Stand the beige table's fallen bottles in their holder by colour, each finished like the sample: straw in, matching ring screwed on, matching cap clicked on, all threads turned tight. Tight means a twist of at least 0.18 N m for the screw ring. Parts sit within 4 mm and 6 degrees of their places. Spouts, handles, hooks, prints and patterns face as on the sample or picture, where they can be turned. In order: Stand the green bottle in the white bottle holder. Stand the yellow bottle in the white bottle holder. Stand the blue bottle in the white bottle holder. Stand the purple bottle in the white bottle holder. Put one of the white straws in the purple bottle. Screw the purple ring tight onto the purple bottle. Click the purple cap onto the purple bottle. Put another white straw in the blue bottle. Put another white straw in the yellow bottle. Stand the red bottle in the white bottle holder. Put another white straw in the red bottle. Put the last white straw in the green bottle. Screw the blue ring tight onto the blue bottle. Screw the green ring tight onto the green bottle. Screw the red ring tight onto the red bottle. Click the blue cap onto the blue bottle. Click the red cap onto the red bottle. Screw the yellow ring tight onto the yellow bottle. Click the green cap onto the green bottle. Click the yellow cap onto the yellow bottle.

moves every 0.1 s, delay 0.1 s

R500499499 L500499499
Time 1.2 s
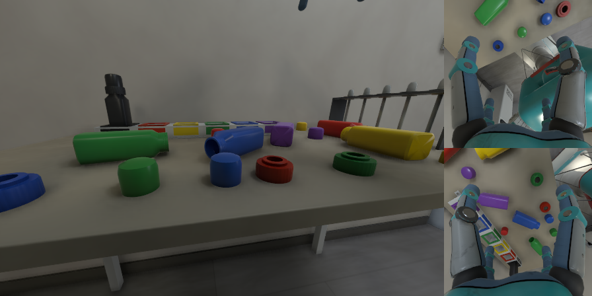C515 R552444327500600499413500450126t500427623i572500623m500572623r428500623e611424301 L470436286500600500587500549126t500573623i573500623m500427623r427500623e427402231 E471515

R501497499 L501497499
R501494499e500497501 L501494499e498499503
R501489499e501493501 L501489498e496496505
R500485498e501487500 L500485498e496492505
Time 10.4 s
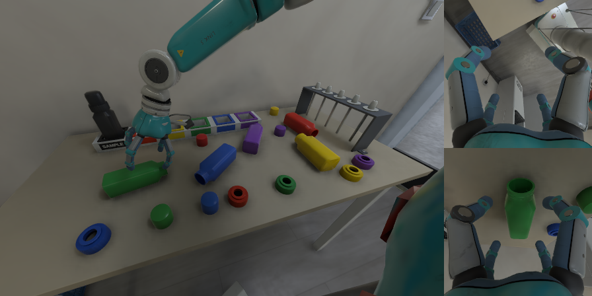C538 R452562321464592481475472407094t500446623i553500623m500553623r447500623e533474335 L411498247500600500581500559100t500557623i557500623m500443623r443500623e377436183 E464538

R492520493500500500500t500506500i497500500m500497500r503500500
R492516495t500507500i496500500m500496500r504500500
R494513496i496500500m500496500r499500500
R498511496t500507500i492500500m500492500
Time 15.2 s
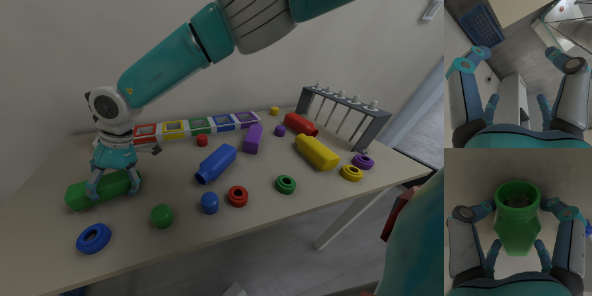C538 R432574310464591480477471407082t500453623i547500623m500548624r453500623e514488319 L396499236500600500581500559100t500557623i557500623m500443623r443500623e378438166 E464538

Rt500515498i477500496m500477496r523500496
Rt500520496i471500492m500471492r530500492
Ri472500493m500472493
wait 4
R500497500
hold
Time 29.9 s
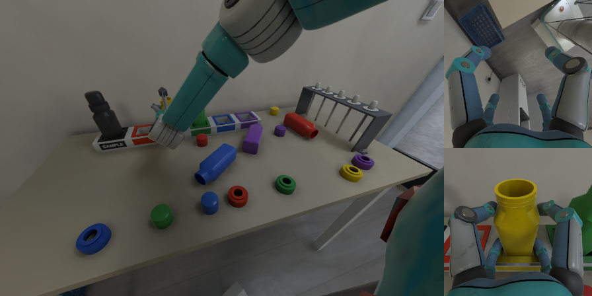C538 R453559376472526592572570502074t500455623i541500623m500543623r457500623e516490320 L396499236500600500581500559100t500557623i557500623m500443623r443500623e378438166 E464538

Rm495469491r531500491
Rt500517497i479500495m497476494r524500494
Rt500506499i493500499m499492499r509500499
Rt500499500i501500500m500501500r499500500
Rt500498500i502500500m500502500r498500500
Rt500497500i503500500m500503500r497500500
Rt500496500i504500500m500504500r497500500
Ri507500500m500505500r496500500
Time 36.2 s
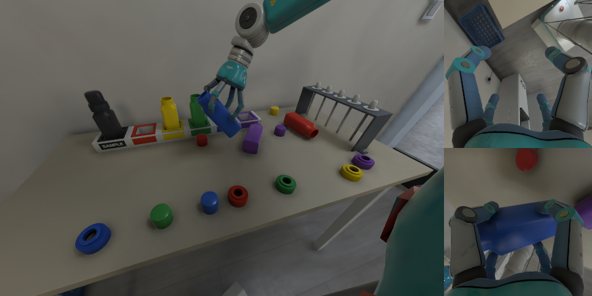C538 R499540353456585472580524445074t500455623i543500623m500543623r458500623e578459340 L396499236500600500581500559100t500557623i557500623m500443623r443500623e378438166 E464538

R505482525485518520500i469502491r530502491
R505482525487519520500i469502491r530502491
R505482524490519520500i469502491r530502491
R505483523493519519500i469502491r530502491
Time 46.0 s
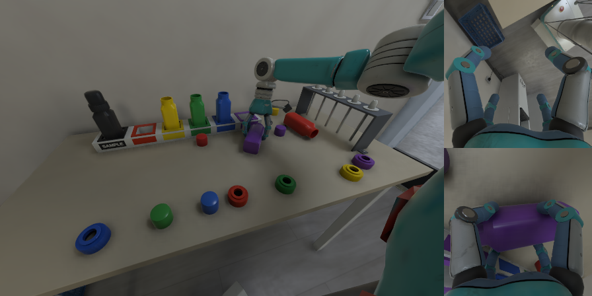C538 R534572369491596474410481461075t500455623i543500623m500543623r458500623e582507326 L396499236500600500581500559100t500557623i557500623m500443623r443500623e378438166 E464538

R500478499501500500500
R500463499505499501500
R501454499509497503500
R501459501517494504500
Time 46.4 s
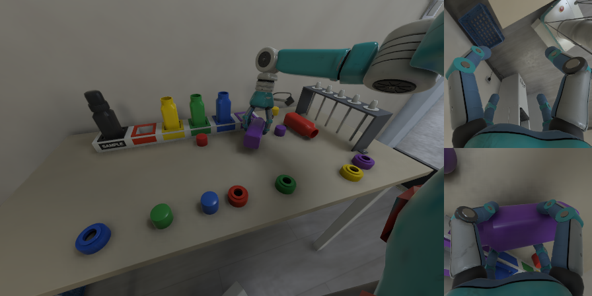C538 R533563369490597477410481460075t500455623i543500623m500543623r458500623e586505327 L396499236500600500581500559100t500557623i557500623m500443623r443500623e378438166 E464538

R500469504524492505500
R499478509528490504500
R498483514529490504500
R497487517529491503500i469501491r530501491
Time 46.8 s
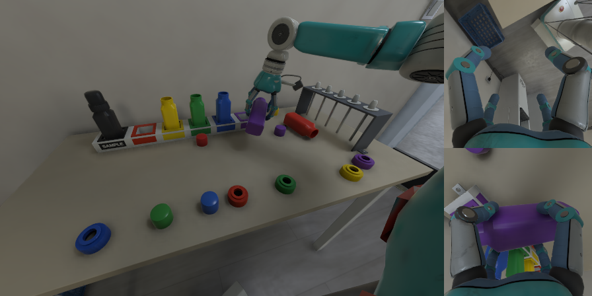C538 R533550372485599508417492445075t500455623i543500623m500543623r458500623e599500324 L396499236500600500581500559100t500557623i557500623m500443623r443500623e378438166 E464538

R497488518529491501500i469501491r530501491
R497489520529491500500i469501491r530501491
R496490520529492500500i469502491r530502491
R497490520530493499500i469502491r530502491
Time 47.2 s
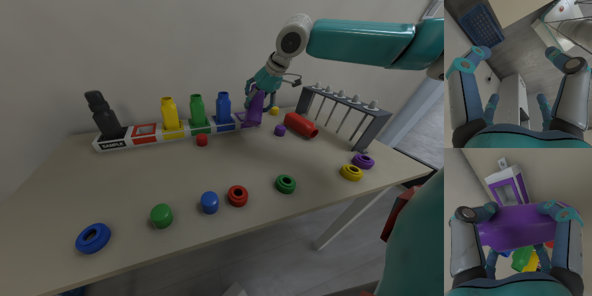C538 R532545381479586547425516436074t500455623i543500623m500543623r458500623e606500320 L396499236500600500581500559100t500557623i557500623m500443623r443500623e378438166 E464538

R497490521530493497500i469502491r530502491
R497491521530494497500i469502491r530502491
R497493521529496496500i469502491r530502491
R498496519526497496500i469502491r530502491
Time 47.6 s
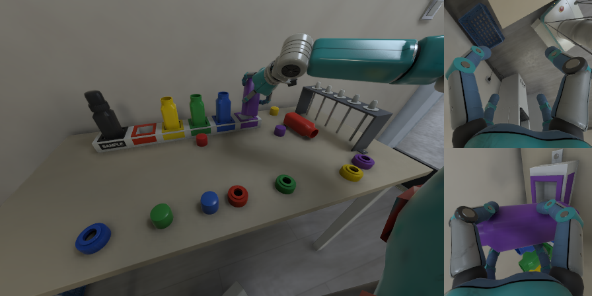C538 R530541391474558577432546443074t500455623i543500623m500543623r458500623e607505316 L396499236500600500581500559100t500557623i557500623m500443623r443500623e378438166 E464538

R498499516523498497500i469502491r530502491
R499504511517499498500i469502491r530502491
R499508506510499498500i469502491r530502491
R500505503i469502491r530502491
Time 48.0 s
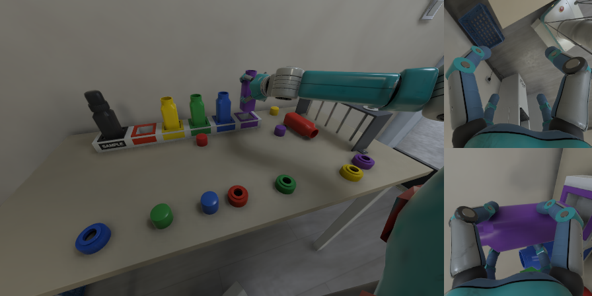C538 R529541399473531591436565459074t500455623i543500623m500543623r458500623e603514311 L396499236500600500581500559100t500557623i557500623m500443623r443500623e378438166 E464538

R500501500502500500500i469502491r530502491
Ri469502491r530502491
R501499499i469502491r530502491
Ri469503491r530503491
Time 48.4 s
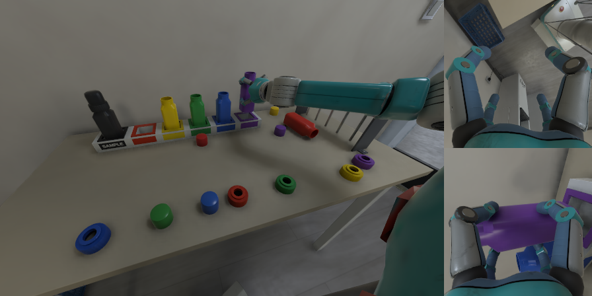C538 R529542400473527592437568462074t500455623i543500623m500543623r458500623e602517310 L396499236500600500581500559100t500557623i557500623m500443623r443500623e378438166 E464538

Ri469503491r530503491
Ri469503491r530503491
Ri469503491r530503491
R500500499i469503491r530503491
R500506499501500499500i469503491r530503491
R500514498i469503491r530503491
R500520498501500499500i469503491r530503491
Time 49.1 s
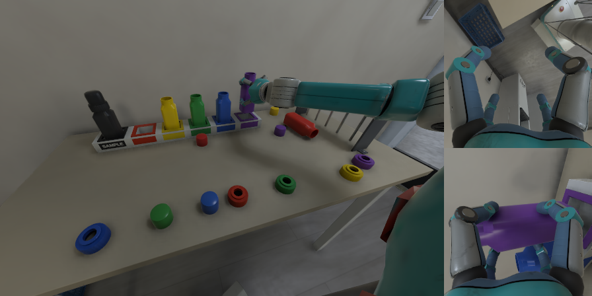C538 R529545399473527593438569462074t500455623i543500623m500543623r458500623e601519309 L396499236500600500581500559100t500557623i557500623m500443623r443500623e378438166 E464538

R500523499i469503491r530503491
R500522499i469503491r530503491
R500519499i469503491r530503491
R500515500i469503491r530503491
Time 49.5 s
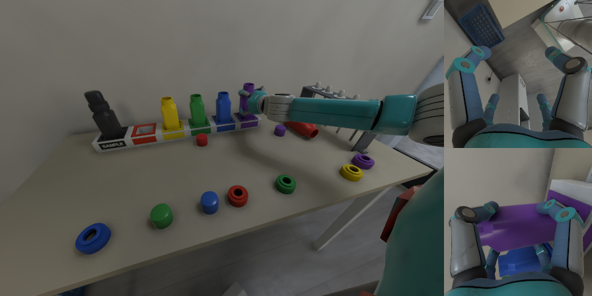C538 R529553399473526593438569463074t500455623i543500623m500543623r458500623e598522306 L396499236500600500581500558100t500557623i557500623m500443623r443500623e378438166 E464538

R500512500i469503491r530503491
R500506499i469504491r530504491
Ri469504491m500469491r530504491
Ri470504492r530504491
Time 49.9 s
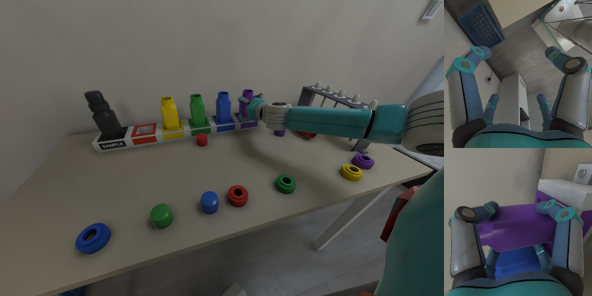C538 R529559399473526593438569463074t500455623i543500623m500543623r458500623e595525305 L396499236500600500581500559100t500557623i557500623m500443623r443500623e378438166 E464538

Ri470504492r530504491
R500499500i470504492r530504491
Ri470504492r530504491
Ri469504492r530504491
Ri470504492r530504491
Ri470504492r530504491
Ri470504492r530504491
Ri470504492r530504491
Ri470504492r530504491
Rt500519496i471503492m500470491r529502491
Rt500509499i485502498m500485498r515502498
Rt500499500i500500501m500500501r500500501
Rt500498500i502500500m500502500r498500500
Rt500498500i503500500m500502500r498500500
Rt500497500i503500500m500503500r497500500
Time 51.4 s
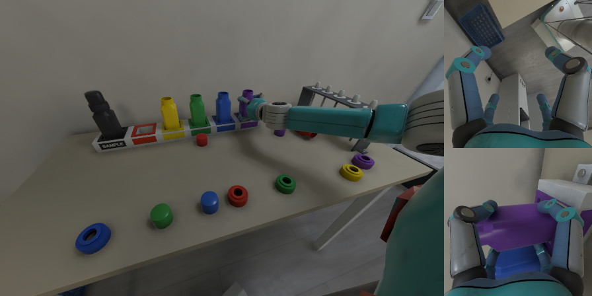C538 R529559399473526593438569463079t500453623i545500623m500546624r456500624e595525305 L396499236500600500581500559100t500557623i557500623m500443623r443500623e378438166 E464538

Rt500496500i504500500m500504500r495500500
Ri504500500m500504500r494500500
Rt500499500i502500500m500502500r497500500
R502494496498500499500t500497500i504500500m500504500r496500500
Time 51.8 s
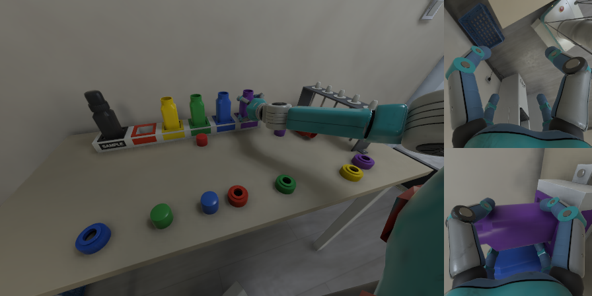C538 R529559399473526593438569463087t500449623i550500623m500549624r450500624e595525305 L396499236500600500581500559100t500557623i557500623m500443623r443500623e378438166 E464538

R504488490493500498500t500498500
R507480482487500497500
R510472474482501495500
R522470476477502496500
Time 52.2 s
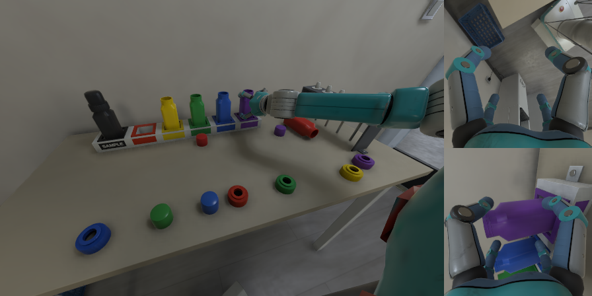C538 R531553394475540588441566454092t500447623i552500623m500552624r448500624e602519307 L396499236500600500581500559100t500557623i557500623m500443623r443500623e378438166 E464538

R540471484474503498500t500502500
R555474494473506500500t500511500i491500500m500492500r508500500
R562476501473508501500t500513500i489500500m500489500r511500500
R565477506473509501500i489500500m500489500r511500500e524431499
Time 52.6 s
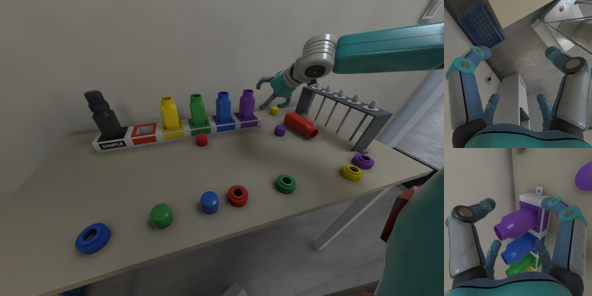C538 R553542388482574565438543434078t500456623i547500623m500547624r453500624e621486314 L396499236500600500581500559100t500557623i557500623m500443623r443500623e378438166 E464538

R567478507473511501500t500506500i488500500m500489500r511500500e514443497
R567478507474512500500t500511500i488500500m500488500r512500500
R567478507474512498500t500512500i488500500m500488500r513500500
R566480506474512497500t500512500i487500500m500487500r513500500
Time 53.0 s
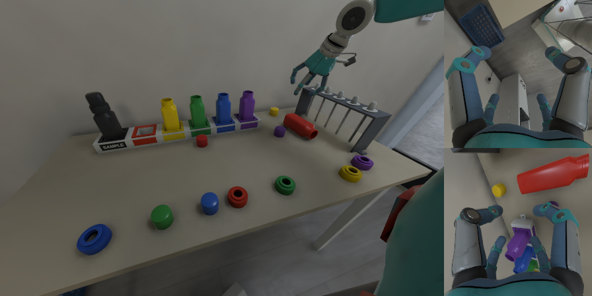C538 R578535390491592538428521433058t500465623i536500624m500536624r464500624e625469313 L396500236500600500581500559100t500557623i557500623m500443623r443500623e378438166 E464538

R565482506475513497500i493500499m500492499r507500499
R561489504479512497500t500507498i489500497m500489497r511500497
R555496503485510497500t500504500i496500500m500495500r505500500
R542505502491508498500t500505498i493500498m500493498r508500498
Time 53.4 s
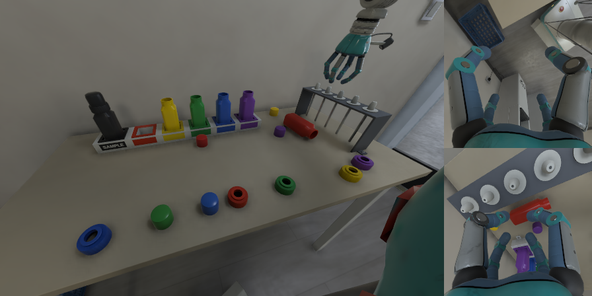C538 R605529392498600507418502443036t500476622i524500622m500525622r476500622e621467317 L396500236500600500581500558100t500557623i557500623m500443623r443500623e378439166 E464538

R524512501495505498500t500511495i484500493m500484493r516500493
R510512500497502498500t500503500i496500499m500496499r504500499
Rt500507497i489500495m500489495r511500495
Rt500497502i502500502m500502502r498500502
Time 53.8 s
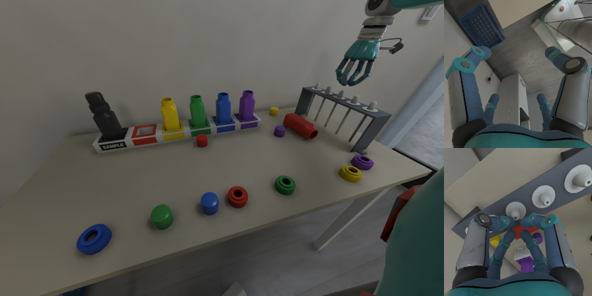C538 R614533392500600499415500448019t500483620i515500619m500515619r486500619e616472320 L396500236500600500581500559100t500557623i557500623m500443623r443500623e378438166 E464538

Rt500495503i508500504m500508504r492500504
R501499500i510500505
R502505501t500496502m500507503r492500503
R503514502501500501500
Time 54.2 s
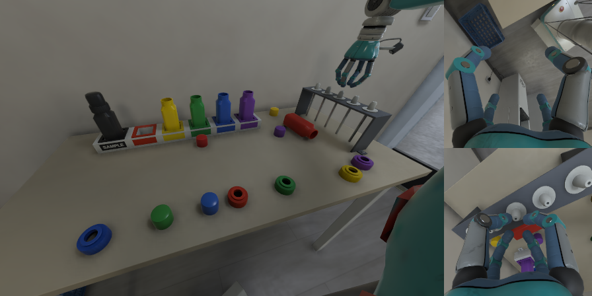C538 R615533392501600499415500448029t500479623i520500623m500520623r480500623e616472321 L396500236500600500581500559100t500557623i557500623m500443623r443500623e378439166 E464538

R503520501
R503520500
R501514500
hold
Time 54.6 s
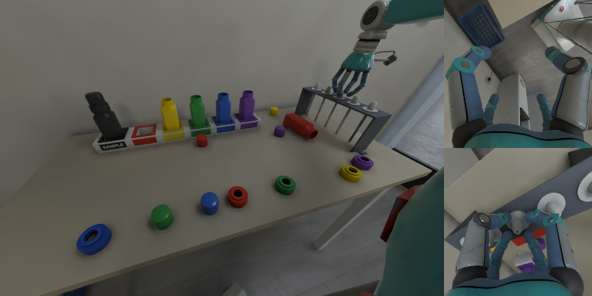C538 R616542393500600500415500448031t500478623i522500623m500522623r478500623e615477321 L396500236500600500581500558100t500557623i557500623m500443623r443500623e378439166 E464538

hold
Rt500501500i499500500m500499500r501500500
Rt500503499i496500499m500496499r504500499
Rt500507497i490500496m500491496r510500496
Rt500503499i496500499m500497499r504500499
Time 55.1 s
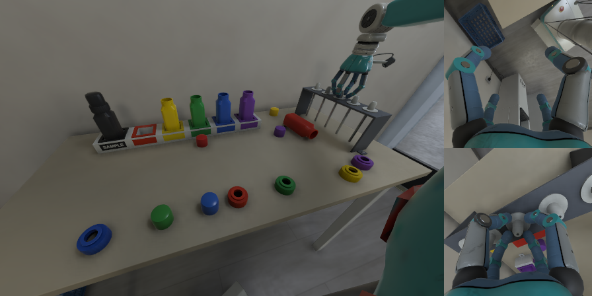C538 R616542393500600500415500448027t500479623i520500623m500520623r480500623e614478321 L396500236500600500581500559100t500557623i557500623m500443623r443500623e378439166 E464538

Rt500505498i492500497m500492497r508500497
Rt500501502i499500502m500500502r501500502
hold
Rt500501502i500500502m500505502r495500502
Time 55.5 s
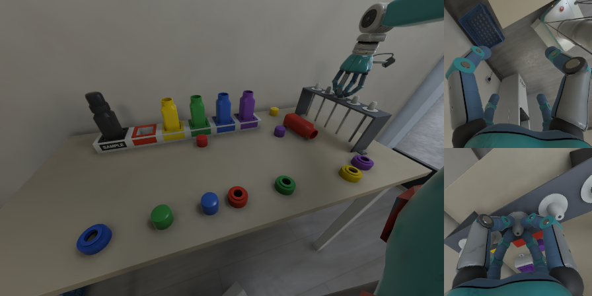C538 R616542393500600500415500448018t500484622i514500622m500515622r485500622e614478321 L396500236500600500581500559100t500557623i557500623m500443623r443500623e378439166 E464538

Rt500504501i497500501
Rt500502500i499500500m500499500r501500500
Rt500504497i494500497m500492497r509500497
Rt500502500i498500500m500496500r504500500
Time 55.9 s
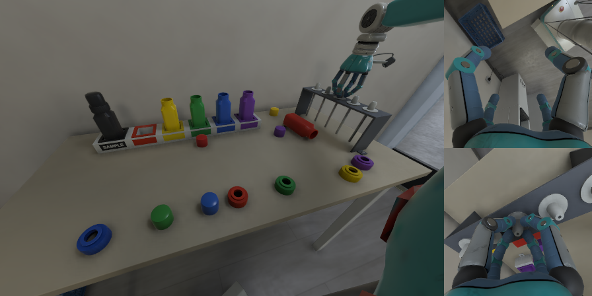C538 R616542393500600500415500448018t500486623i513500623m500518623r483500623e614477321 L396500236500600500581500559100t500557623i557500623m500443623r443500623e378439166 E464538

Rt500502500i501500500m500496500
Rt500502499i496500498m500498499r503500498
Rt500506496i489500494m500491495r510500494
Rt500510494i484500491m500485492r516500491
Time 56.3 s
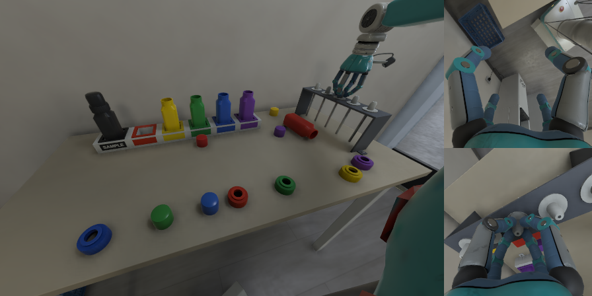C538 R616542393500600500415500448013t500488622i512500622m500515622r486500622e614477321 L396500236500600500581500559100t500557623i557500623m500443623r443500623e378439166 E464538

Rm500486492
hold
Rt500508496i487500493
hold
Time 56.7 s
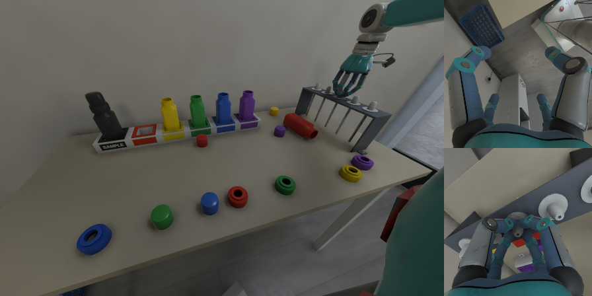C538 R616542393500600500415500448011t500489622i511500622m500514622r486500622e614478321 L396500236500600500581500559100t500557623i557500623m500443623r443500623e378439166 E464538

hold
R501488499
R501475499
R501458499
